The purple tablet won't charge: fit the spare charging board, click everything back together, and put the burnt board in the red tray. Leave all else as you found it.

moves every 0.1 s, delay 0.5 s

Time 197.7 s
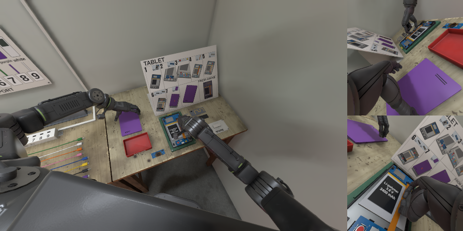C555 R510658337498600505471495596000t515531591i517547592m505537553r492535547l482535543e570618258 L438653351501600497406500465081t512524596i518398596m503397597r490397594l476401577e389578285 E513554

R500498499
hold
hold
R500498498
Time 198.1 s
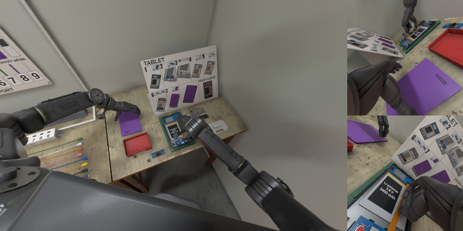C555 R510658337498600505471495596000t515531591i517547592m505537553r492535547l482535543e570618258 L438653351501600497406500465081t512524596i518398596m503397597r490397594l476401577e389578285 E513554

hold
hold
hold
Rt502509495r499501500
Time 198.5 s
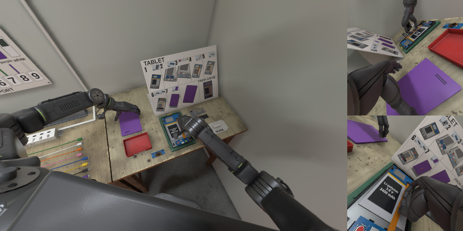C555 R510658337498600505471495596000t515531591i517547592m505537553r492535547l482535543e570618258 L438653351501600497406500465081t512524596i518398596m503397597r490397594l476401577e389578285 E513554

hold
hold
R500501499
R500502499
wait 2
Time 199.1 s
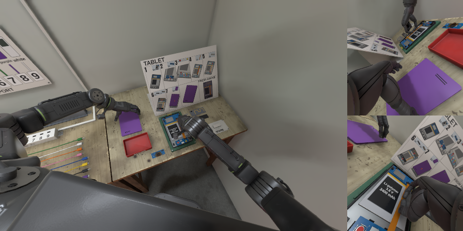C555 R510657337498600505471495596000t515531591i517547592m505537553r491536547l482535543e570618258 L438653351501600497406500465081t512524596i518398596m503397597r490397594l476401577e389578285 E513554

hold
hold
Lt505498501i500498499
Lt528480506i501494496m500496500r499498499
Lt549454499i503491494m500488498r499495498l498498498
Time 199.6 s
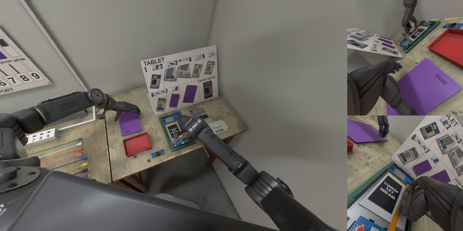C555 R510658337498600505471495596000t515531591i517547592m505537553r491536547l482535543e570618258 L438653351501600497406500465081t512524596i518398596m503397597r490397594l476401577e389578285 E513554

Lt551430484i504488491m500482494r497487493l495497497
Lt525418467i504487488m500480489r497485490l492497496
Lt492428464i502491491r497490492l492498497
Lt481455476r498495495
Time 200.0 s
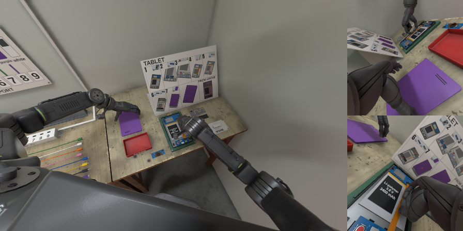C555 R510658337498600505471495596000t515531591i517547592m505537553r491536547l482535543e570618258 L438653351501600497406500465081t515523596i518397596m503397597r490397594l476401577e389578285 E513554

Lt486483492i501499500m500499499
Lt492499505i501504505m500518514r500507506l499500499
Lt491509513i502515513m501566517r502541518l502518511
Lt483513516i502521517m501591485r505580500l509554508
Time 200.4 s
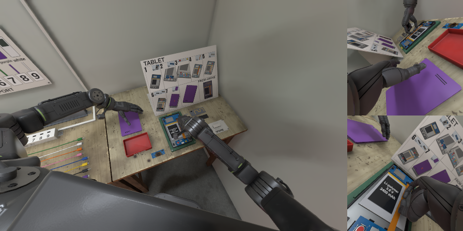C555 R510658337498600505471495596000t515531591i517547592m505537553r491536547l482535543e570618258 L438653351501600497406500465054t572446577i522383585m503376589r487383586l470399575e389578285 E513554

Lt477515512i501518513m501573455r506578465l514568481
Lt481509505i500512507m500533454r505547451l511549461
Lt489504500i500508504m500505477r502513466l507518462
Lt496502500i500505502m500500494
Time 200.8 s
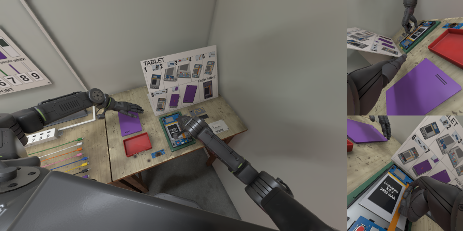C555 R510658337498600505471495596000t515531591i517547592m505537553r491536547l482535543e570618258 L438653351501600497406500465023t553418565i523382585m503381594r486384587l467400576e389578285 E513554

Lt499503501i500504501m500499495r500500495
L502495497r500499496
L504488494501499499500
L512484485502498498500t500501500e491486494
